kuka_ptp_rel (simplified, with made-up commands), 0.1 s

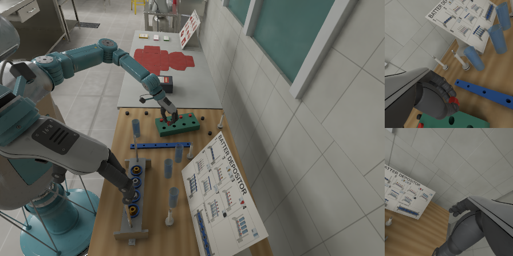R joints 120 31 -50 73 66 -114 32, 553 -250 542, 0 0 -100, 100 0 0, 96, tips 15 -12 123, 21 106 124, 4 106 125. L joints 92 75 -97 103 69 -41 26, 534 386 121, 1 0 -100, -98 19 -1, 11, tips 15 -34 124, 24 -61 125, 7 -61 125. Torso joints 262. Base. Camera 707 -406 856, -4 73 -69, 98 16 11

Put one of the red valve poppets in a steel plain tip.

R: PTP_REL {A1 -0.08, A2 0.06, A3 0.02, A4 0.15, A5 0.03, A6 -0.01, A7 0.07}
L: PTP_REL {A1 0.44, A2 -2.31, A3 0.43, A4 2.55, A5 -3.78, A6 -3.29, A7 6.72}
L: GRIP(0.0)
